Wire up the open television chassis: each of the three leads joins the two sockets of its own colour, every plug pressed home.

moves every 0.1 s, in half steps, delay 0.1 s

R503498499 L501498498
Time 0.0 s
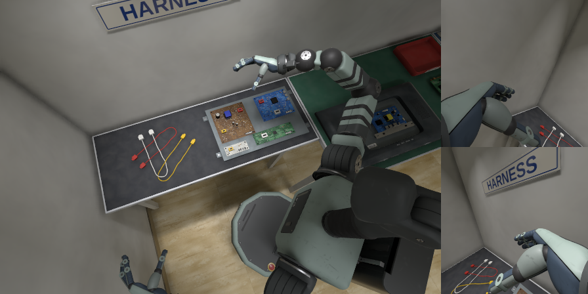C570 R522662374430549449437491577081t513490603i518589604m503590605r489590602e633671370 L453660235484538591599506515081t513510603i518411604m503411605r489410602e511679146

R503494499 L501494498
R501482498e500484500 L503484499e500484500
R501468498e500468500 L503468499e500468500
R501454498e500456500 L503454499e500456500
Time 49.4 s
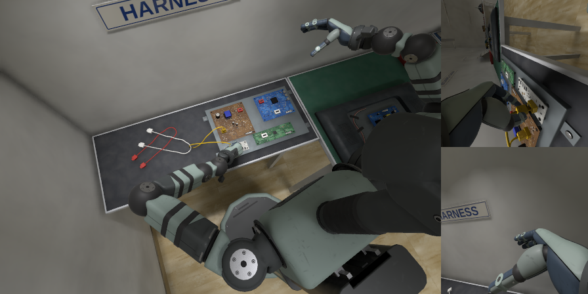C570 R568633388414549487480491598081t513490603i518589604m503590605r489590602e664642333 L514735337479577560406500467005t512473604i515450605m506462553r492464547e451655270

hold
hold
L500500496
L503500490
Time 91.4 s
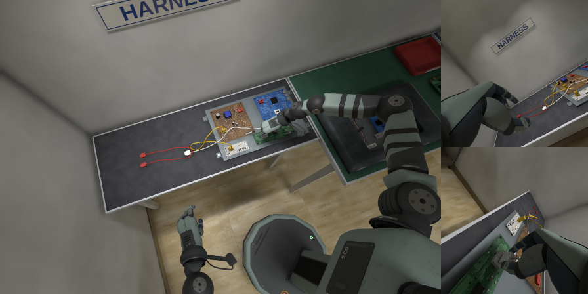C570 R554734354495599513405499468009t512524605i513552606m506538553r492537547e635650338 L483674261508587549547540422021t513484604i513437605m505463562r492466555e496628149

R507512499498522499500
R506512501492510498500
R505514503490496497500
R504514502491484495500
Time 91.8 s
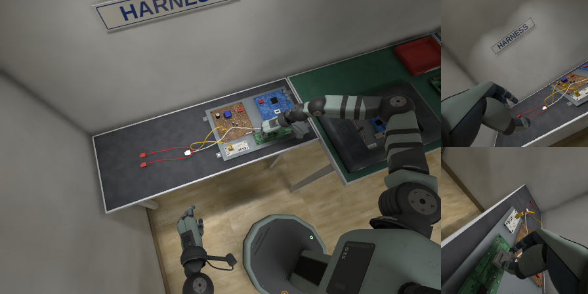C570 R554735354495599512402498478009t511524604i513552606m506538553r492537547e636650338 L483674261508587549547540422021t513484604i513437605m505463562r492466555e496628149

R503516499495480497500
R502516496503482499500
R504514493511490501500
R506514489516504504500
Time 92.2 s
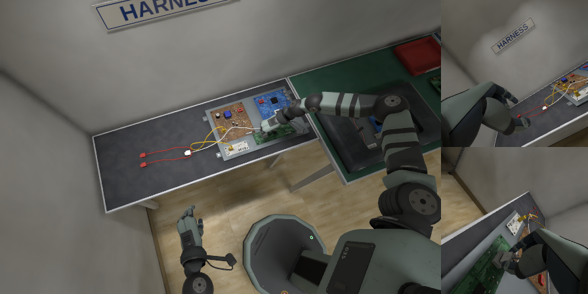C570 R553735355495600508406498467009t512524604i513552606m506538553r492537547e633650339 L483674261508587549547540422021t513484604i513437605m505463562r492466555e496628149

R507514492513516505500
R507514495508522502500
R507516499500518500500
R507516504493506496500
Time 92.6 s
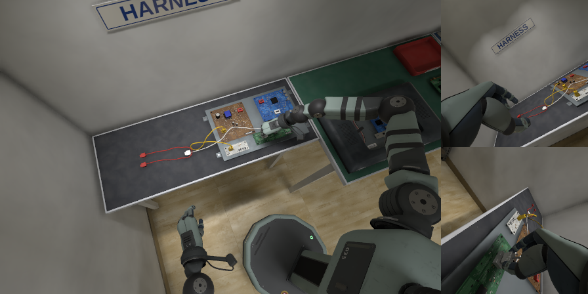C570 R554735353493598517403498474009t510524604i513552606m506538553r492537547e637651338 L484674261508587549547541422021t513484604i513437605m505463562r492466555e496628149

R506516506491494495500t507525491
R505514503493490496500
R504514500496490498500
hold
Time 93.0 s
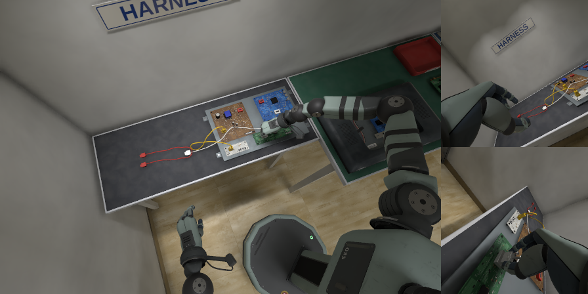C570 R554736354495599513404498474009t511524604i513552606m506538553r492537547e635651338 L483674261508587549547540422021t513484604i513437605m505463562r492466555e496628149

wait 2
Rt505528488i506473487
R504512500t505529488i506472487
R506514501
hold
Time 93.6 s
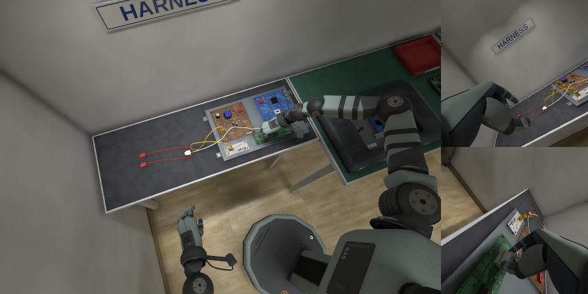C570 R554736354494599513404498471009t512524604i513552606m506538553r492537547e635651338 L483674261508587549547540422021t513484604i513437605m505463562r492466555e496628149

hold
hold
R504516500
hold
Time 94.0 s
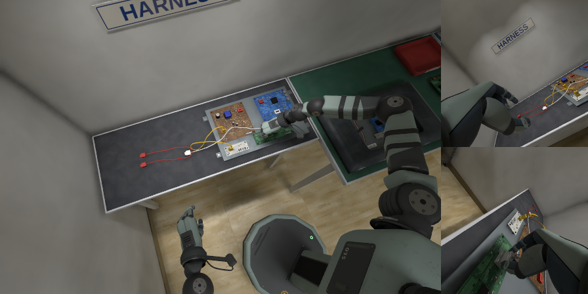C570 R554736354494599513404498471009t512524604i513552606m506538553r492537547e635651338 L483674261508587549547541422021t513484604i513437605m505463562r492466555e496628149

R506514501
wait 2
R504504500500502500500t504527489i505474488
R503496499499502502500t504525491i505476490
R503494499t504523492i504478491
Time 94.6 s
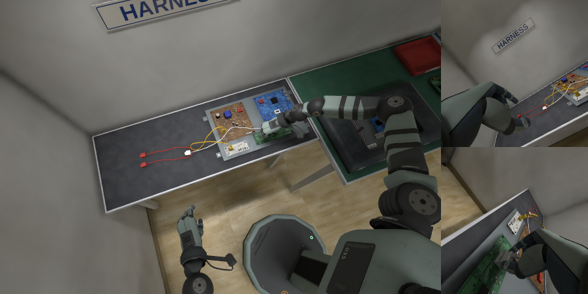C570 R554736354494599513404498472009t512524604i513552606m506538553r492537547e635651338 L483674261508587549547540422021t513484604i513437605m505463562r492466555e496628149

Rt504521493i504479492
R501494498t503515496i503485495
Rt502516495i502484494
Rt503517495i503483494
Rt503519494i503481493
Ri503482493
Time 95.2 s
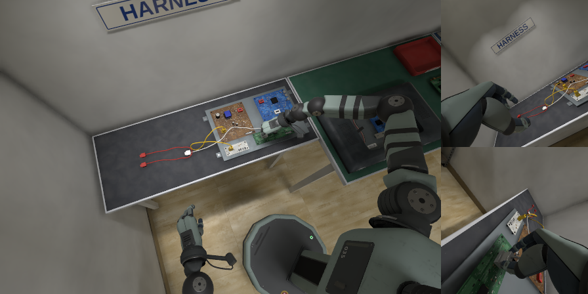C570 R554736354494599512404497472009t513524605i513553606m506538553r492537547e636650338 L483674261508587549547540422021t513484604i513437605m505463562r492466555e496628149

Rt502518494
Rt502517495
R503498499501498498500t502516495i503483494
R504500500502496496500t502512497i502488496
Rt501504499i501496499
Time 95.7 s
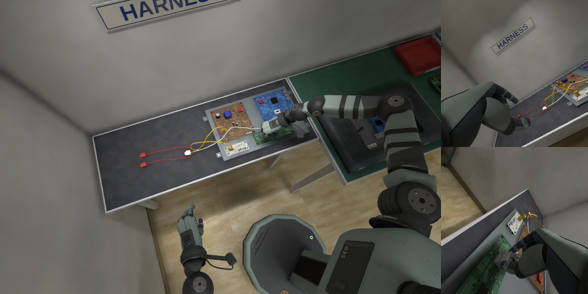C570 R554736354494599512404497471009t513524605i513553606m506538553r492537547e636650338 L483674261508587549547540422021t513484604i513437605m505463562r492466555e496628149

Rt500499500i499500500
hold
R503500499t500499500i500500499
Rt500499500
Rt500497500i500502499
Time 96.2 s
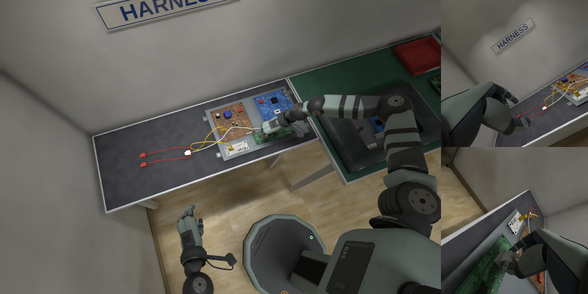C570 R554736354495599513405499470012t513523605i512556606m506538553r492537547e635650338 L483674261508587549547540422021t513484604i513437605m505463562r492466555e496628149

Rt500494500i500506500m500499503r500499502
Ri500507500m500499506r500498505
Rt500497500i500504500m500498506r500498505
Ri500501500m499499506r500498506
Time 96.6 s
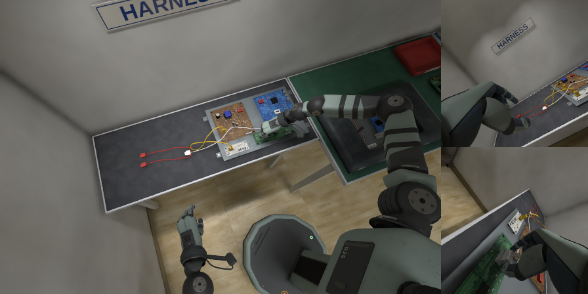C570 R554736354495599513405499470018t513518605i512561606m506537555r492536549e635650338 L483674261508587549547540422021t513484604i513437605m505463562r492466555e496628149

Ri500499500m499500505r500499504
R501498494t500499500i500500499m499501505
R506492481t500496500i500504500
R514486466m500501505r500500501
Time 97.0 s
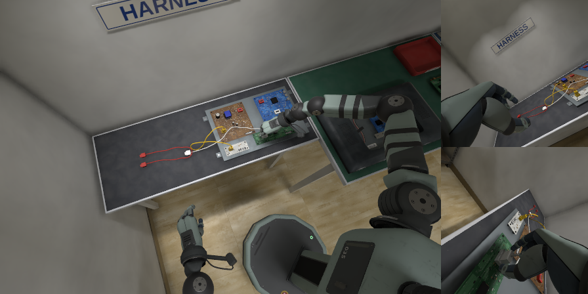C570 R554736354495599513405499470019t513517605i513562605m505536560r492534555e636650338 L483674261508587549547540422021t513484604i513437605m505463562r492466555e496628149

R517476461
R513468464m500500501
R511460472m500500498
R508456477
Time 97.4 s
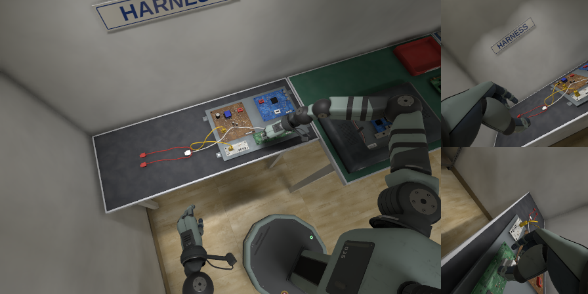C570 R557732347495599513405499470025t513514605i513566606m505537565r492534555e641649337 L483674261508587549547540422021t513484604i513437605m505463562r492466555e496628149

R507454483
R504456489
R501470494
R500488496
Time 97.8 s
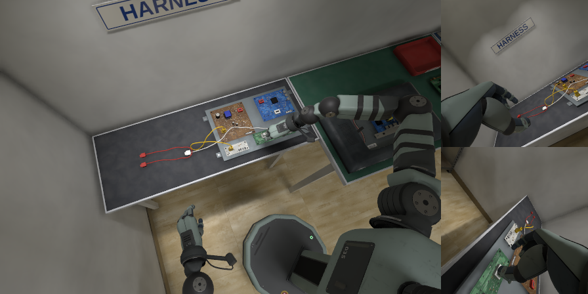C570 R558722344495599513405499470026t513513605i513566606m505537563r492534555e646646335 L483674261508587549547540422021t513484604i513437605m505463562r492466555e496628149

hold
hold
R484466487495502504500
R463434475491504509500
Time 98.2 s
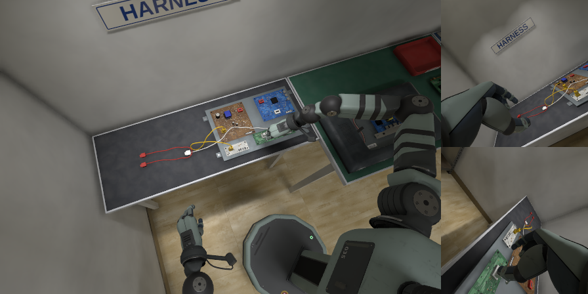C570 R558721343495599512405499470026t513513605i513566606m505537563r492534555e646646335 L483674261508587549547540422021t513484604i513437605m505463562r492466555e496628149

R447432464487508516500
R438450455483508518500
R433466452479510518500
R433470452476512519500
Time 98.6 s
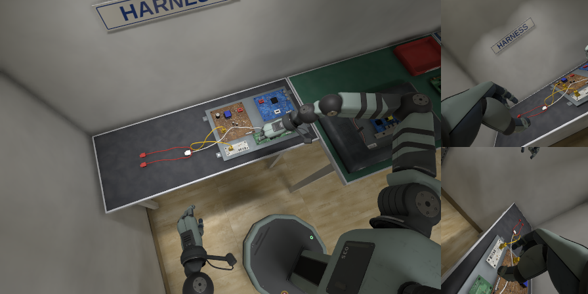C570 R548709337486599504404487475026t513513605i513566606m505537563r492534555e644645336 L483674261508587549547540422021t513484604i513437605m505463562r492466555e496628149

R443458455474514518500
R455440462473514517500
R468430471473516517500
R478430481474518515500
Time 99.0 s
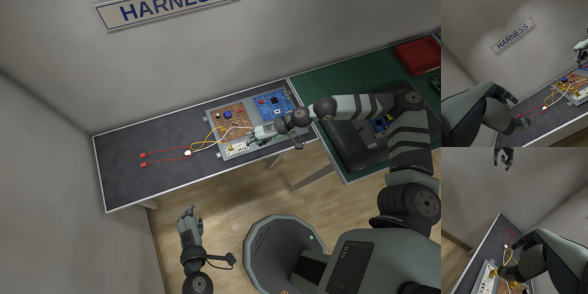C570 R535700327473596488405472488026t513513605i513566606m505537563r492534555e639644338 L483674261508587549547540422021t513484604i513437605m505463562r492466555e496628149

R488432493474520513500
R496438503477518513500
R500460504486512508500
hold
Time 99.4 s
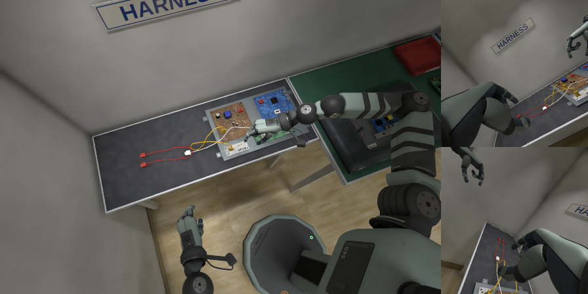C570 R531686325461589475408462508026t513513605i513566606m505537563r492534555e642643337 L483674261508587549547540422021t513484604i513437605m505463562r492466555e496628149

hold
R501500498500500500500
B501500500
B506501504
B516502511
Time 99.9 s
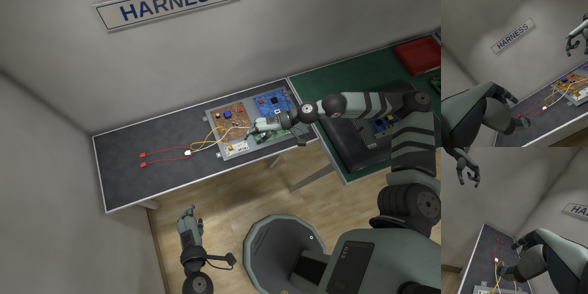C570 R530684325460588474409461510026t513513605i513566606m505537563r492534555e643643337 L483674261508587549547540422021t513484604i513437605m505463562r492466555e496628149

B528504519
B538505526
B546507531
B550507534
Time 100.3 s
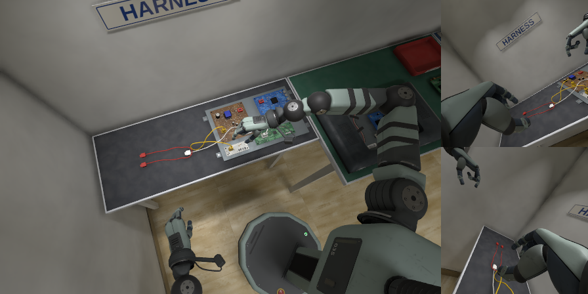C570 R516684326461588472408461506026t513513605i513566606m505537563r492534555e627643343 L472673259505587550551541424021t513484604i513437605m505463562r492466555e490628148

B552508535
B550508534
B546507532
B540506528
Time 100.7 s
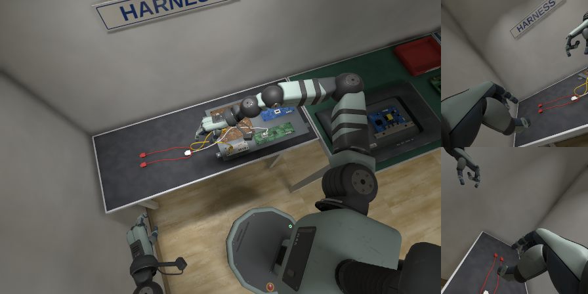C570 R484685325464588468408461497026t513513605i513566606m505537563r492534555e594643352 L447674254500587550558540429021t513484604i513437605m505463562r492466555e477628145

B531504522
B521503514
hold
hold
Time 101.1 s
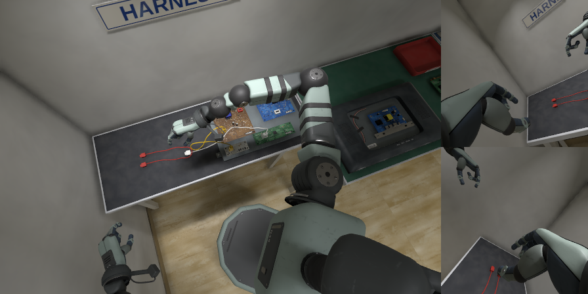C570 R464685322466588466408461490026t513513605i513566606m505537563r492534555e572643357 L431674249497587550563540434021t513484604i513437605m505463562r492466555e469628142

hold
hold
hold
hold
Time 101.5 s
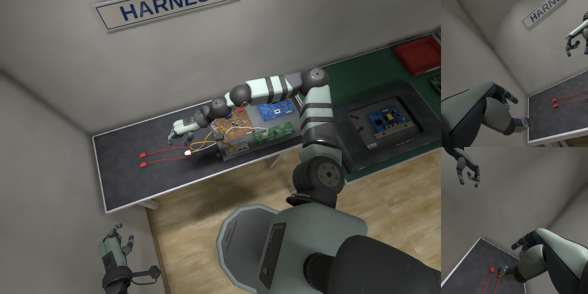C570 R465684322466588466409460490026t513513605i513566606m505537563r492534555e572643357 L433673249496587550563541434021t513484604i513437605m505463562r492466555e469628142

hold
hold
hold
hold
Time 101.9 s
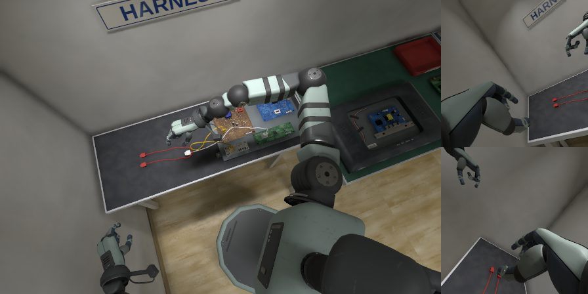C570 R464685322466588466408461490026t513513605i513566606m505537563r492534555e571643357 L432674249497587550563540434021t513484604i513437605m505463562r492466555e469628142

hold
R471514503494514499500t500504500i500496500
R444528506487528495500
R436536504482534495500t500508499i501492499m500500498r500500498
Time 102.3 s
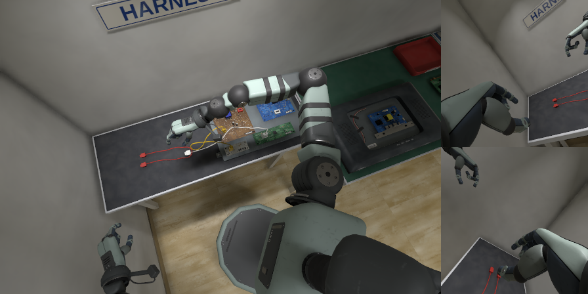C570 R462685322465587466408461494025t513514605i513565606m505537563r492534555e569643357 L432674249497587550563540434021t513484604i513437605m505463562r492466555e469628142

R437538502483534498500t500502500i500498500m500499500r500501500
R444538499482532499500m500500501r500500501
R449538497479532500500m500500501r500500501
R453540495479532500500
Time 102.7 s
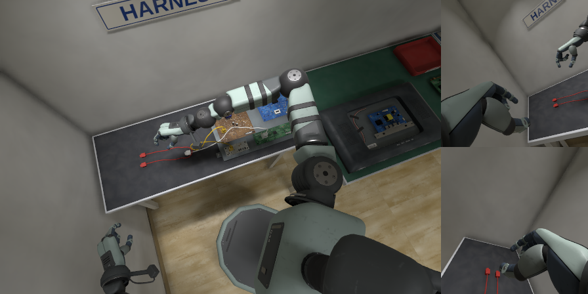C570 R448694323459584464409465521018t513519605i513561605m505536562r492534555e557645357 L432674249497587550563540434021t513484604i513437605m505463562r492466555e469628142

R455542494479532500500
R461544492479532500500
R465546493478532499500
R469546490478530499500e453536481
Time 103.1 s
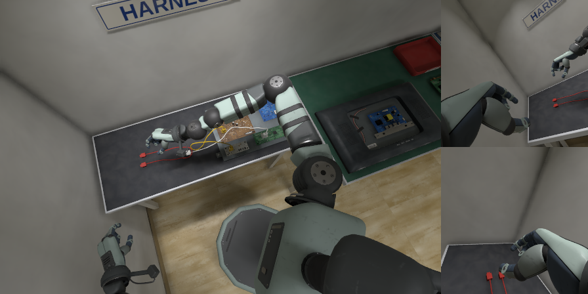C570 R438702322451578462417471547019t513518605i513561606m505536562r492534556e546650355 L432674249497587550563540434021t513484604i513437605m505463562r492466555e469628142

R473546490479530500500e459542480
R478546490479532500500
R481546489478532499500
R483538489478530499500
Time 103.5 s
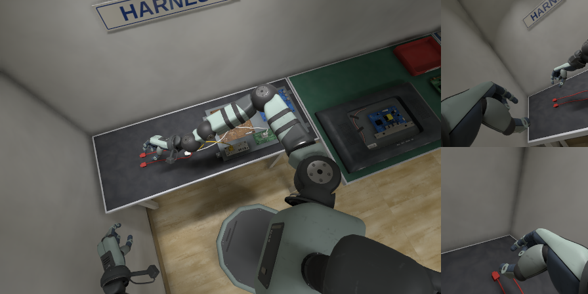C570 R432713320443572462430480568019t513518605i513561606m505536562r492534556e537657351 L432674249497587550563540434021t513484604i513437605m505463562r492466555e469628142

R489530487479530500500
R495530488479532500500
R498538487480532498500
R501556489481528497500
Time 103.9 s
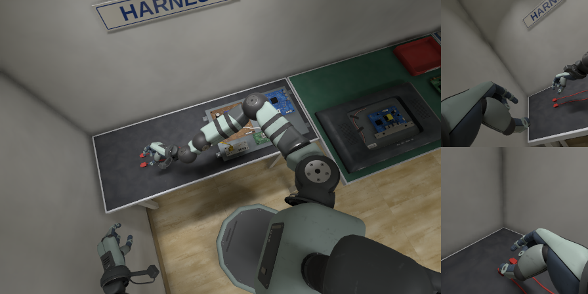C570 R429720318434567465447493585019t513518605i513561606m505536562r492534556e531663347 L432674249497587550563540434021t513484604i513437605m505463562r492466555e469628142

R503566490485524499500
R504546493491514500500
R502516496
hold
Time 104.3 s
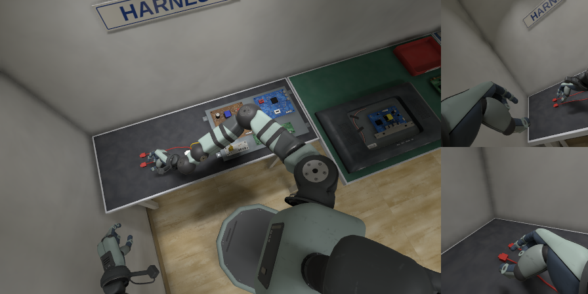C570 R428731316430564469462503593019t513518605i513561606m505536562r492534556e527670342 L432674249497587550563540434021t513484604i513437605m505463562r492466555e469628142

hold
hold
hold
R482506508499500502500i500499500
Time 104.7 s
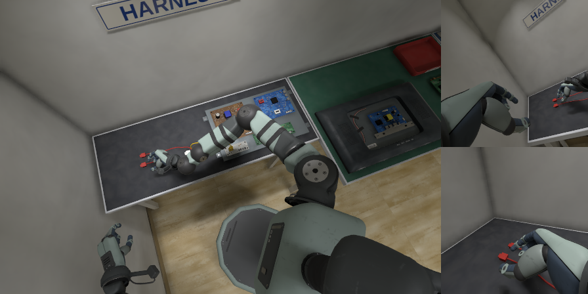C570 R428732316430564469462503593019t513518605i513561606m505536562r492534556e527670342 L432674249497587550563540434021t513484604i513437605m505463562r492466555e469628142

R463516518
R457528520498500504500e473524470
R464534517
R475544512498502504500
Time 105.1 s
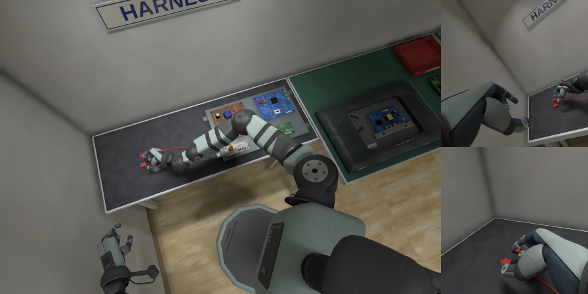C570 R421736319429563468462504593019t513518605i513561606m505536562r492534556e524673338 L432674249497587550563540434021t513484604i513437605m505463562r492466555e469628142

R485544508
R495532504
R499510502502500501500
hold
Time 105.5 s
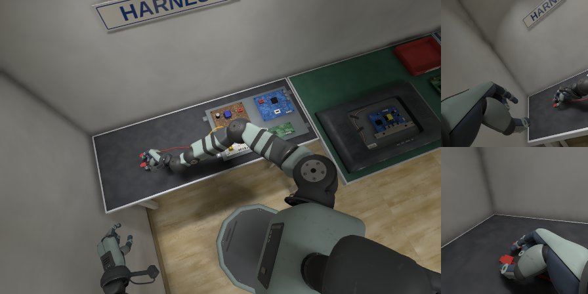C570 R417744321428562469463504593019t513518605i513561606m505536562r492534556e520677332 L432674249497587550563540434021t513484604i513437605m505463562r492466555e469628142

hold
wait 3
R504498500
hold
hold
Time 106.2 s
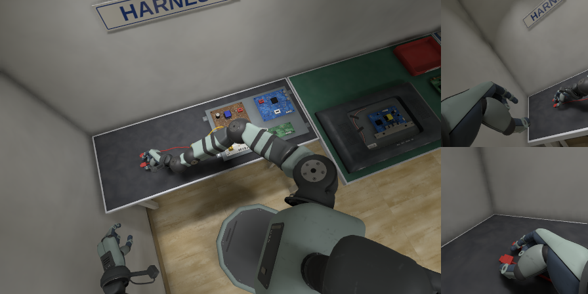C570 R418744321428562469463503593019t513518605i513561606m505536562r492534556e520678332 L432674249497587550563540434021t513484604i513437605m505463562r492466555e469628142

R502498501
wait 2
R503504499
R503508499
R503510499
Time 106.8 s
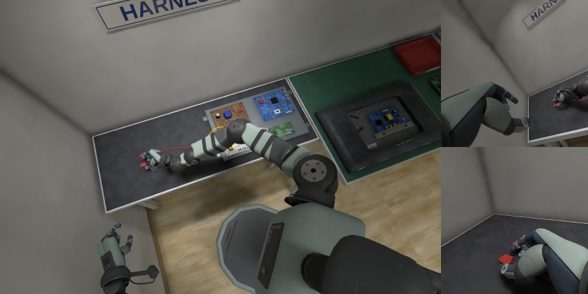C570 R418744321428562469463503593019t513518605i513561606m505536562r492534556e520678332 L432674249497587550563540434021t513484604i513437605m505463562r492466555e469628142

R502510501
R502510501
R503510499
R503498499
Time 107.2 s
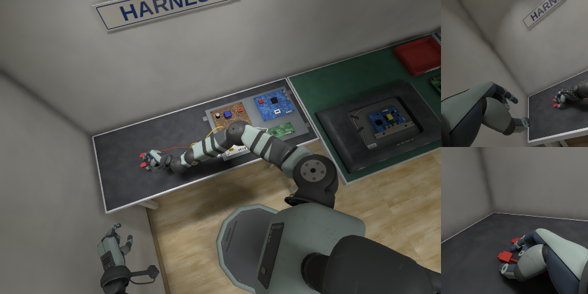C570 R418746321428562469463503593019t513518605i513561606m505536562r492534556e519679331 L432674249497587550563540434021t513484604i513437605m505463562r492466555e469628142

hold
hold
hold
hold
hold
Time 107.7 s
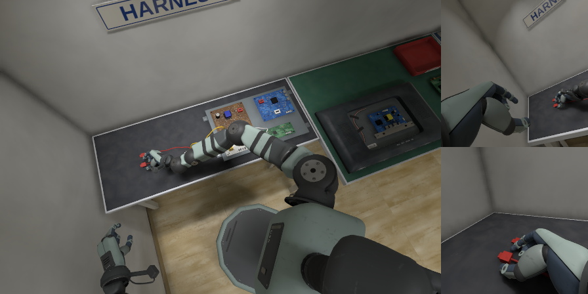C570 R418746321428562469463503593018t513518605i513561606m505536562r492534556e519679331 L432674249497587550563540434021t513484604i513437605m505463562r492466555e469628142

hold
R503500499
R503500499498498499500t500503500i500497500
Rt500506500i500494500
hold
Rt500505500i500493500
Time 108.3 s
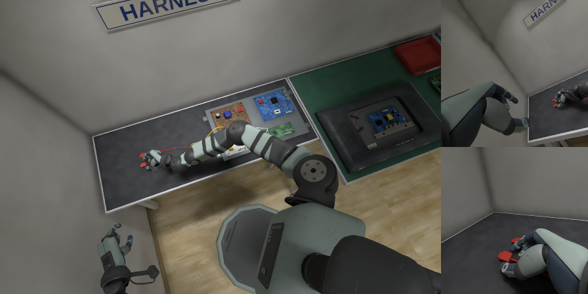C570 R418746321428562468462504592014t513521605i513558606m505536562r492534556e519679331 L432674249497587550563540434021t513484604i513437605m505463562r492466555e469628142

Rt500505500i500493500
Rt500505500i500493500
Rt500505500i501491499
Rt500504499i500492498
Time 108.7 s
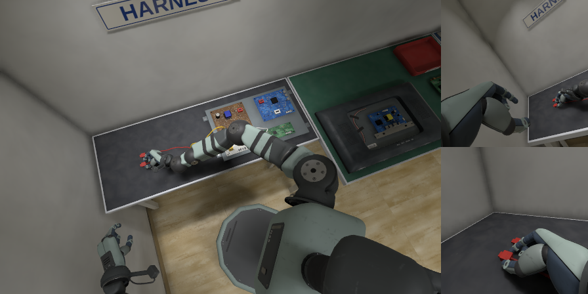C570 R418746321428562468462504592008t513525605i513554607m505536562r492534556e519679331 L432674249497587550563540434021t513484604i513437605m505463562r492466555e469628142

R501502498t500509497i501488496m500500498r500500498
Rt501513495i502485494m500500497
Ri502486495r500500497
Rt501515495i502485495m500500497
Rt501514496m500500497r500500498
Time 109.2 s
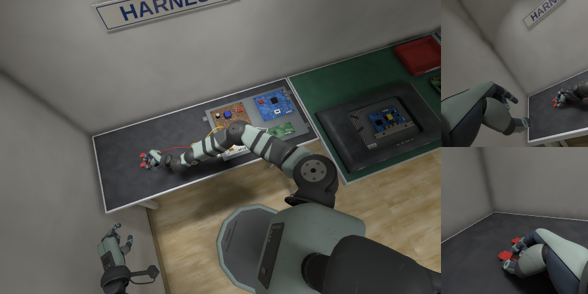C570 R418746321428562468462504592007t513525604i513552606m505537560r492534554e519679331 L432674249497587550563540434021t513484604i513437605m505463562r492466555e469628142

Rr500500498
R503502499500500500500
Rm500500497r500500498
R503496499
R503474499r500500498
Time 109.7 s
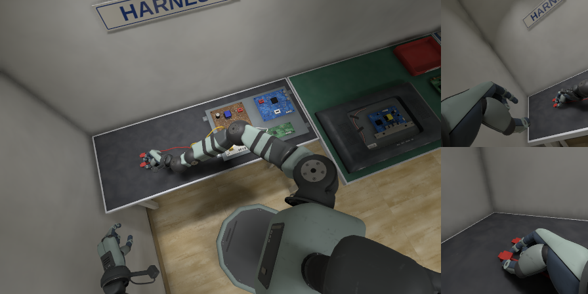C570 R418746321428561468462504592007t512526604i513552606m505537557r492534551e519679331 L432674249497587550563540434021t513484604i513437605m505463562r492466555e469628142

R503446499t501512497i502487496m500500498r500501498
R502418501t501509498i501491497m500501498
R505402503t501507498i501492498m500501499
R517394511503498499500t501508498m500500501r500501500
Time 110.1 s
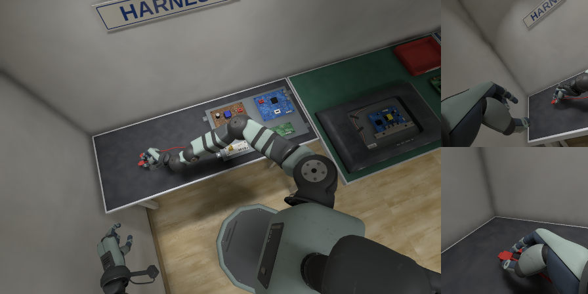C570 R418739321428562468462504592007t512525605i513552606m505537554r492534549e521674335 L432674249497587550563540434021t513484604i513437605m505463562r492466555e469628142

R531396519506494494500e536448547
R543402530509492491500t501509498i501491498r500500501e546454545
R555410537510492490500t501510498i502489497
R566422543513490489500t501511497i502488496r500500499
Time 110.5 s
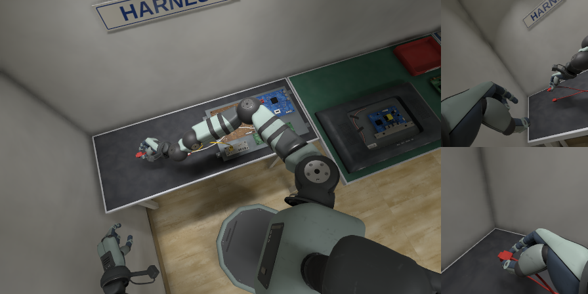C570 R423716325431565468459501591007t512525605i513552606m505537555r492535548e529663345 L432674249497587550563540434021t513484604i513437605m505463562r492466555e469628142

R574434547514488487500t501512497i502487496m500501499
R580456553517486486500t501514496i502486495
R588474557519484485500t502515495i503485495m500501498r500501499
R592490557521484486500t501513496i502487496
